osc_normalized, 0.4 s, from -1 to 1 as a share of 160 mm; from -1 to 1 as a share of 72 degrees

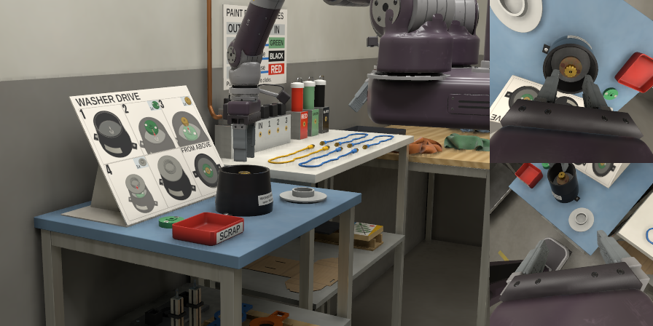R 259 -311 226, 47 45 -76, 68 -73 -1, 94. L 476 -85 129, 0 0 -100, -12 99 0, 46. Camera -158 1285 386, 41 -89 -18, -91 -42 0

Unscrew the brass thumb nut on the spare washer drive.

[0.000, 0.000, 0.000, 0.000, 0.000, 0.000, -1.00, -0.002, -0.006, -0.137, 0.001, 0.000, 0.003, 0.14]
